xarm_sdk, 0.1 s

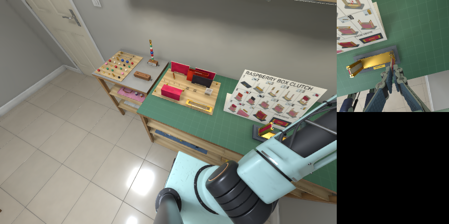R 469 -462 233, 0 0 -100, 0 -100 0, 5. Base. Camera -18 163 720, 48 21 -85, 40 -91 0
arm.set_servo_cartesian([468.6, -462.0, 232.8, 179.9, -0.2, 0.1])
arm.set_gripper_position(32)
base.move(0.0, 0.0, 0.0)

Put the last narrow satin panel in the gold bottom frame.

arm.set_servo_cartesian([468.8, -462.0, 227.0, 179.9, -0.2, 0.1])
arm.set_gripper_position(0)
base.move(0.0, 0.1, 0.0)
